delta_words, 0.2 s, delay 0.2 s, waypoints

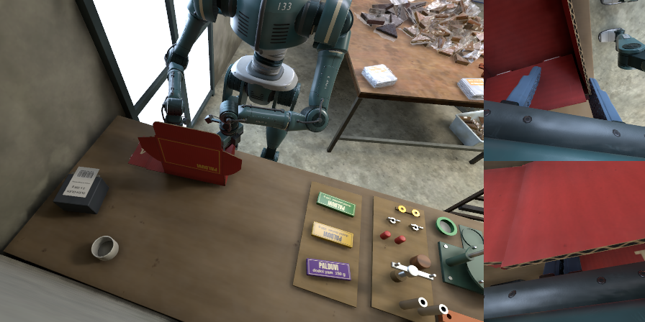R -230 860 593, -12 87 -47, 97 0 -24, 2. L 1 820 610, 3 100 0, 67 -1 74, 66. Base. Camera 878, 5 83 56, 100 -6 0

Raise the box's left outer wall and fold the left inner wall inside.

R down 13 away 1 tipaway 1 close 2 L right 3 down 3 near 6 cw 8 open 3 B500500500
